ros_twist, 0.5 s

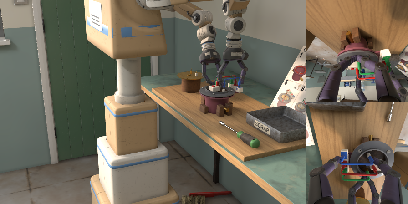R 398 -149 144, 0 0 -100, -100 -1 0, 79, tips 0 -50 146, 0 46 146. L 363 -63 122, -14 -55 -82, 97 -26 1, 0, tips 0 6 144, 0 -4 145. Base. Camera -451 -1400 591, 35 87 -34, 93 -37 -1

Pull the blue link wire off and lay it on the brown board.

right_twist: {linear: {x: -0.016, y: -0.039, z: 0.042}, angular: {x: -0.03, y: 0.00, z: 0.00}}
right_gripper: {position: 0.064}
right_thumb: {thumb_x: 0.000, thumb_y: -0.012, thumb_z: 0.002}
right_index: {index_x: 0.000, index_y: 0.015, index_z: 0.004}
left_twist: {linear: {x: 0.000, y: 0.000, z: -0.002}, angular: {x: 0.00, y: 0.00, z: 0.00}}
left_gripper: {position: 0.000}
left_thumb: {thumb_x: 0.000, thumb_y: 0.000, thumb_z: 0.000}
left_index: {index_x: 0.000, index_y: 0.000, index_z: 0.000}
cmd_vel: {linear: {x: 0.000, y: 0.000}, angular: {z: 0.000}}
